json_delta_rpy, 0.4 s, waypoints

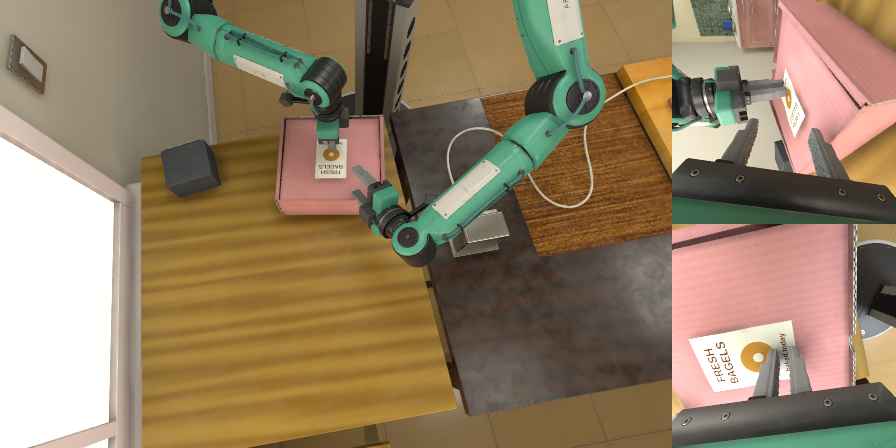R 441 93 987, 2 3 -100, -90 -43 -3, 12. L 536 210 1034, -49 -80 -35, 37 17 -91, 60. Base. Camera 849 353 1782, -26 -18 -95, -45 89 -5

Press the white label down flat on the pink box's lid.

{"right": {"position": {"x": -0.4, "y": -0.1, "z": 2.5}, "rotation": {"roll": 0.0, "pitch": 0.3, "yaw": 0.0}}, "left": {"position": {"x": 0.7, "y": 0.3, "z": -0.2}, "rotation": {"roll": 0.0, "pitch": 0.1, "yaw": -0.1}}, "base": {"forward": 0.1, "left": -0.1, "turn_left": 0.0}}
